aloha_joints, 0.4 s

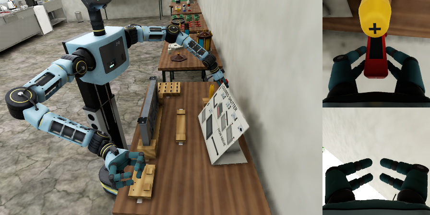R joints -1 89 -27 104 -42 -44 42, 572 -537 389, 94 -34 0, 34 94 0, 13, tips 19 -15 109, 19 15 109, -19 15 109, -19 -15 109. L joints 85 47 -117 62 72 -40 -32, 646 437 186, 46 22 -86, -44 90 0, 37, tips 18 26 131, 19 -27 131, -19 -26 131, -19 27 130. Torso joints 804. Base. Camera 819 -797 892, -39 71 -59, 90 43 -8
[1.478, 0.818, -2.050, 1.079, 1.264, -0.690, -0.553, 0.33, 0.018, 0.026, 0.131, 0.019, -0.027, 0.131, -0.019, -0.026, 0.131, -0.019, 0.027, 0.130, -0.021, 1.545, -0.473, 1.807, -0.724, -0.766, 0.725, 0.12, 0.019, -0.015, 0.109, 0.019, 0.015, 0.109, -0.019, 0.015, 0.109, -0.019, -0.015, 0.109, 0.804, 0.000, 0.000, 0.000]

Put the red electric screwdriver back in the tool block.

[1.478, 0.819, -2.050, 1.080, 1.264, -0.690, -0.554, 0.68, 0.018, 0.049, 0.131, 0.019, -0.050, 0.131, -0.019, -0.049, 0.131, -0.019, 0.050, 0.131, -0.020, 1.542, -0.472, 1.806, -0.724, -0.764, 0.723, 0.11, 0.019, -0.015, 0.109, 0.019, 0.015, 0.109, -0.019, 0.015, 0.109, -0.019, -0.015, 0.108, 0.804, 0.000, 0.000, 0.000]
